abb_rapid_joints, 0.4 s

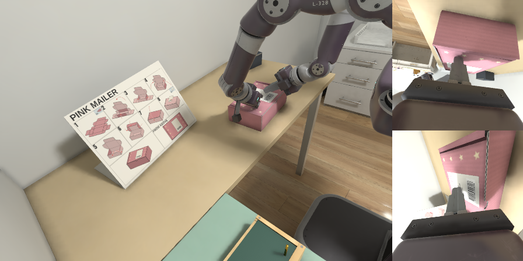R joints -33 24 71 74 34 -45 -97, 493 -10 107, 81 6 -59, -59 -4 -81, 0. L joints 7 51 32 73 -118 -50 32, 488 88 93, 2 -68 -74, 100 3 0, 0. Torso joints 762. Base. Camera 95 730 605, 60 -49 -64, -72 -68 -15
T_ROB_R: MoveAbsJ [-33.2,24.4,71.1,74.4,33.7,-45.3,-96.7], vmax, fine, tool0;
T_ROB_R: g_MoveTo 0.0;
T_ROB_L: MoveAbsJ [6.7,50.7,32.0,73.5,-117.7,-49.5,32.1], vmax, fine, tool0;
T_ROB_L: g_MoveTo 0.0;
Set_torso [762.3];
Set_base [0.0,0.0,0.0];

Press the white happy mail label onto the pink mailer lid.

T_ROB_R: MoveAbsJ [-27.9,35.1,61.8,64.6,33.2,-35.6,-102.6], vmax, fine, tool0;
T_ROB_R: g_MoveTo 0.3;
T_ROB_L: MoveAbsJ [6.6,51.6,32.0,72.8,-117.6,-49.3,31.9], vmax, fine, tool0;
T_ROB_L: g_MoveTo 0.3;
